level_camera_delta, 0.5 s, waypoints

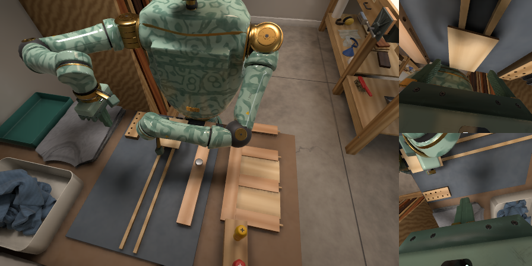R -318 506 426, -1 100 0, -22 0 -98, 0. L -150 686 530, 13 82 55, -97 -1 24, 110. Base. Camera 1569, -3 80 60, 100 3 0

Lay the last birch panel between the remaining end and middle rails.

R500500500500500500501 L499545499499500499500 B500500500
